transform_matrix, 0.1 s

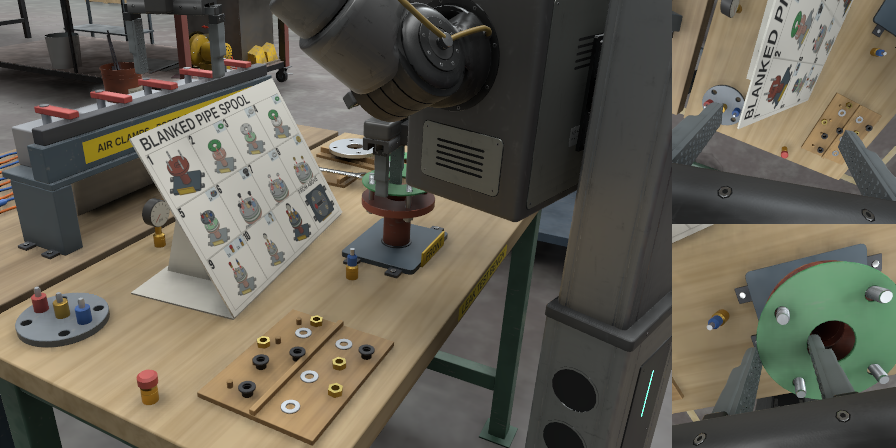R 282 35 138, 0 0 -100, 28 -96 0, 44. L 424 330 356, -1 0 -100, -87 -50 1, 110. Base. Camera -389 804 541, 65 -63 -42, -69 -72 0
right matrix: 0.959 0.283 -0.002 0.282 0.283 -0.959 0.000 0.035 -0.002 0.000 -1.000 0.138; gripper: 0.044
left matrix: 0.501 -0.866 -0.006 0.424 -0.866 -0.501 -0.003 0.330 0.000 0.007 -1.000 0.356; gripper: 0.110
base: 0.000 0.000 0.000

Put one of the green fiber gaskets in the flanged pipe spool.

right matrix: 0.959 0.284 -0.001 0.284 0.284 -0.959 0.000 0.035 -0.001 0.000 -1.000 0.136; gripper: 0.034
left matrix: 0.501 -0.866 -0.006 0.425 -0.866 -0.501 -0.003 0.330 -0.001 0.007 -1.000 0.356
